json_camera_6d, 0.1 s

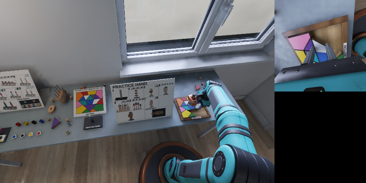R 467 107 984, -1 58 82, 14 81 -57, 36. Camera 898, 1 -58 -82
{"arm": {"position": [0.467, 0.107, 0.984], "rotation": [0.990, -0.109, 0.087, 0.139, 0.808, -0.572], "gripper": 0.036}}

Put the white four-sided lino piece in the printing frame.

{"arm": {"position": [0.468, 0.107, 0.984], "rotation": [0.990, -0.108, 0.087, 0.139, 0.813, -0.566], "gripper": 0.051}}
